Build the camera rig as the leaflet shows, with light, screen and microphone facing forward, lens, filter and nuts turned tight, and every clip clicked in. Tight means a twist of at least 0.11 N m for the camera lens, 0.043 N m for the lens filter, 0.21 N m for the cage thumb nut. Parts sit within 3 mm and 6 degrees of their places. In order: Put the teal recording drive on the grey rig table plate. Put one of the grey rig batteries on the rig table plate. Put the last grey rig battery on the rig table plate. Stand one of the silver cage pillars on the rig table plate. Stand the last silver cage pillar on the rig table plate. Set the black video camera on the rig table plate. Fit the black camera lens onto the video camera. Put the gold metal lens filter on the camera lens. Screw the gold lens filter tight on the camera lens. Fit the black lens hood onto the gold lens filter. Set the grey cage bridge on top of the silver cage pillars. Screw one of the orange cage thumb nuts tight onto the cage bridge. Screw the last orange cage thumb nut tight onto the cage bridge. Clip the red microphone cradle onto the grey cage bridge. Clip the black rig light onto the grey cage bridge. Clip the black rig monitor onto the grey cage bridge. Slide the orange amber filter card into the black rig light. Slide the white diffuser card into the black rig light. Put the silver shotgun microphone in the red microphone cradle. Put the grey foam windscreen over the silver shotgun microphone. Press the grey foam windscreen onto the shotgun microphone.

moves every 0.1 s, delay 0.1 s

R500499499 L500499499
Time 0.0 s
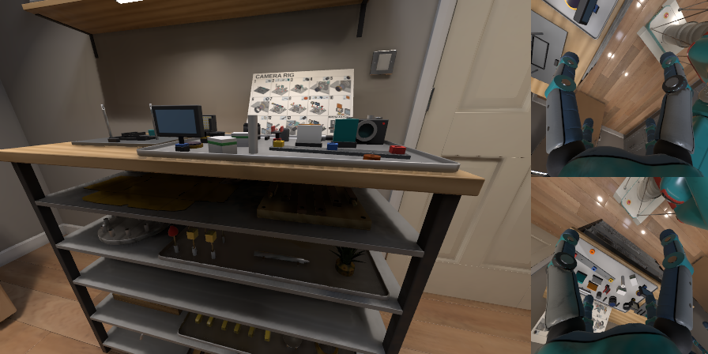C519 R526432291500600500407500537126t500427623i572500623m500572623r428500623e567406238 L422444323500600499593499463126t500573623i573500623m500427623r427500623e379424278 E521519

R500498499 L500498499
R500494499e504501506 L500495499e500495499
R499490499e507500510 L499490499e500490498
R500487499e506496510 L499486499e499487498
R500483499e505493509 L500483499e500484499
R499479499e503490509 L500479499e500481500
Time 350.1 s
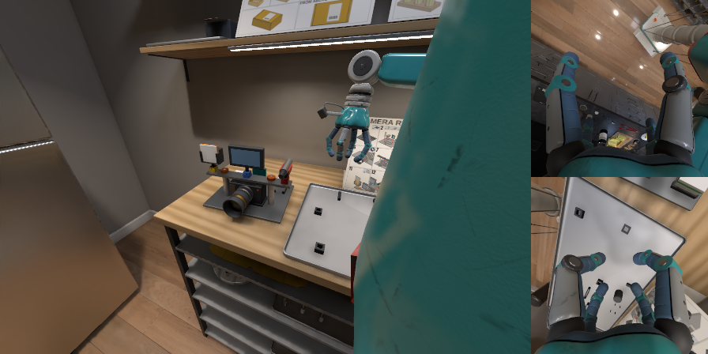C528 R562548368490598486563518576054t500466624i533500623m500534623r466500623e614497320 L387441176501600500558499581126t500573623i573500623m500427623r427500623e421422123 E445528

R558515493504487499500
R558516494505487499500
R557518495506488498500
R557521495507488497500
R553526495507489496500
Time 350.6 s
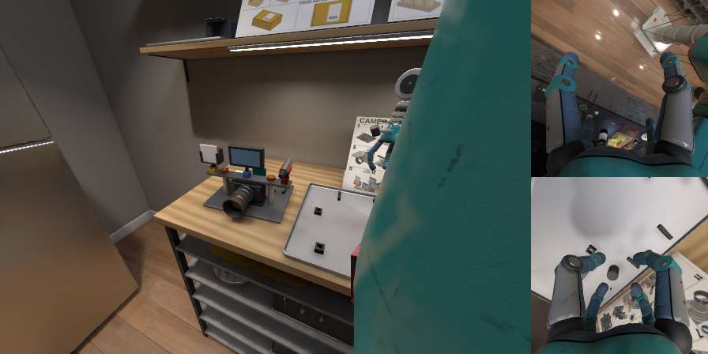C528 R594558365495600494544508589054t500466624i533500623m500534623r466500623e624497301 L387441176501600500558499581126t500573623i573500623m500427623r427500623e421422124 E445528

R546533496506490496500
R533535498505493496500
R517532499
R506522500
R501510500
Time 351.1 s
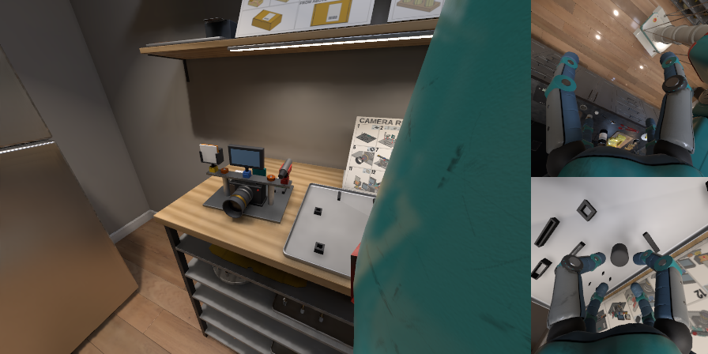C528 R609575364500600501535499594054t500466624i533500623m500534623r466500623e624503295 L387441176501600500558499581126t500573623i573500623m500427623r427500623e421422123 E445528

hold
hold
hold
R499510500t500503499i497500499m500497499r503500499
R499522500t500507498i492500498m500492498r508500498
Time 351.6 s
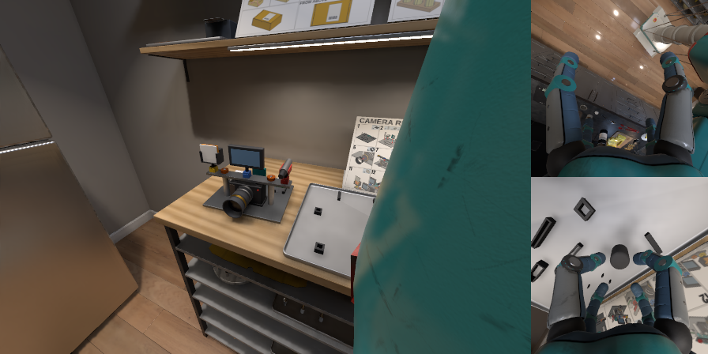C528 R609577364500600501535499594053t500466623i533500623m500533623r467500623e623504295 L387441176501600500558499581126t500573623i573500623m500427623r427500623e421422124 E445528

R500525500t500502500i498500500m500498500r502500500
R500521500500499500500t500504499i494500499m500494499r506500499
R500514500t500499501i502500501m500502501r498500501
R500508500
hold
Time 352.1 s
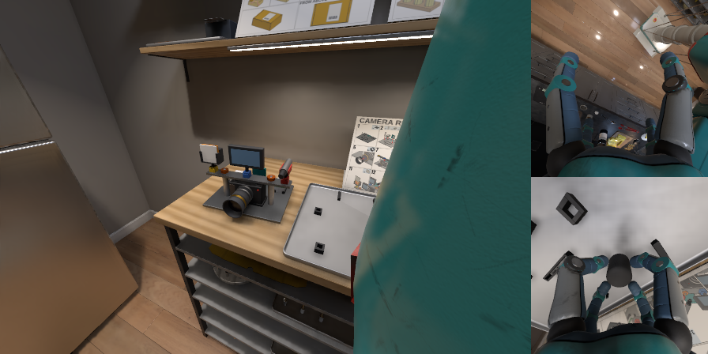C528 R609587364500600500534500594046t500470623i529500623m500529623r471500623e621510296 L387441176501600500558499581126t500573623i573500623m500427623r427500623e421422123 E445528

R500501500
Rt500505500i496500500m500496500r504500500
Rt500512500i488500500m500489500r511500500
Rt500509500i491500500m500491500r509500500
Rt500504498i494500498m500494498r506500498
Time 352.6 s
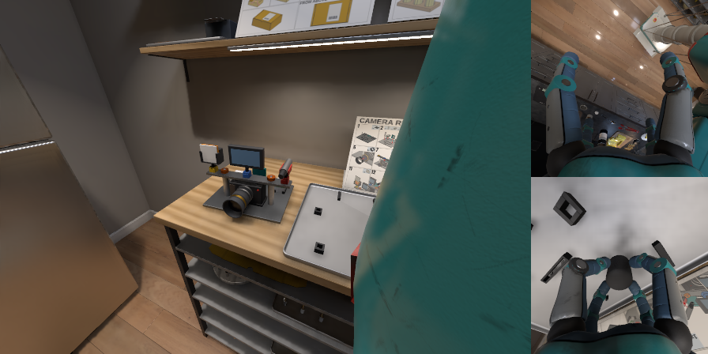C528 R609588364500600500534499594032t500478624i523500623m500524623r476500623e621510296 L387441176501600500558499581126t500573623i573500623m500427623r427500623e421422123 E445528

Rt500507497i490500496m500490496r510500496
Rt500509496i488500495m500487495r513500495
Rr512500496
hold
hold
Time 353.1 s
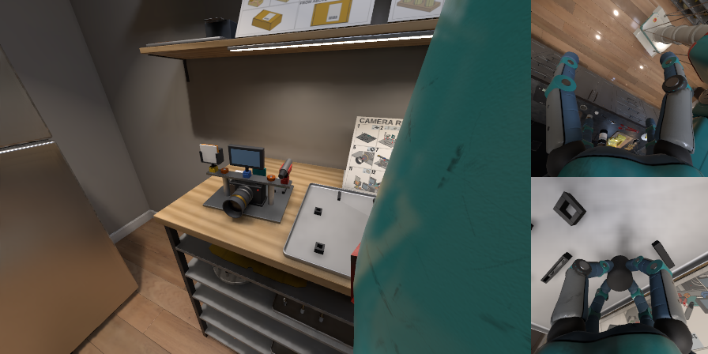C528 R609588364500600500534499594027t500480622i520500622m500521622r479500622e620510296 L387441176501600500558499581126t500573623i573500623m500427623r427500623e421422123 E445528

R499489499501501500500
R496479499503502498500
R484478499509504495500
R470480499515507492500
R458483497519508491500
